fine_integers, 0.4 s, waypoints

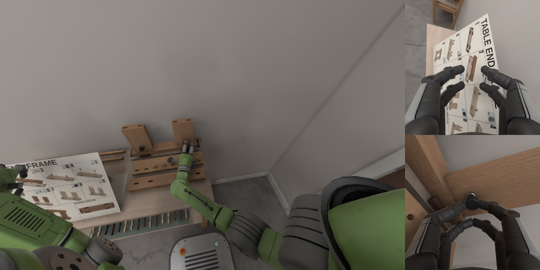R 583 -16 936, 97 -25 -6, 0 -22 97, 18, tips 18 -17 145, 18 17 146, -18 5 141, -18 -5 141. L 376 551 1131, 45 54 -71, 88 -13 46, 29, tips 18 23 147, 18 -23 147, -18 -23 147, -18 22 146. Base. Camera 109 -12 1553, 65 -11 -75, -17 -98 0
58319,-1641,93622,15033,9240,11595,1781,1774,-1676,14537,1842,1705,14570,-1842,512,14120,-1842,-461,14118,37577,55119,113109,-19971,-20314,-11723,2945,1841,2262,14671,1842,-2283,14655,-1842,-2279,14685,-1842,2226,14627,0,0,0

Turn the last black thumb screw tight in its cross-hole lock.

58424,-621,92489,22239,3279,17313,309,1861,1062,13194,1842,-2098,12373,-1842,-2029,12478,-1842,1951,12643,37594,55173,113077,-19975,-20372,-11707,2973,1820,2308,14680,1842,-2302,14710,-1842,-2169,14614,-1842,2210,14619,-10,11,2
